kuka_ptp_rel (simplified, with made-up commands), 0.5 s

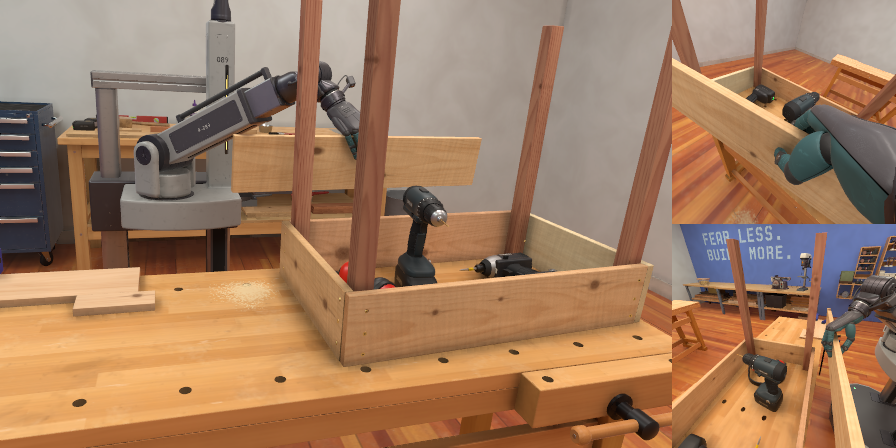R joints -48 118 71 -2 -76 40, 450 486 287, -13 39 -91, 96 28 -2, 11, tips 19 47 116, 21 75 124, 4 72 125, -13 69 120, -27 67 108. Torso joints 568. Camera 1711 -1 508, -91 30 -30, 30 95 7

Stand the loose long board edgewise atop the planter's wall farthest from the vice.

PTP_REL {A1 -5.67, A2 -5.43, A3 46.1, A4 -7.76, A5 7.60, A6 6.38}
GRIP(0.2)
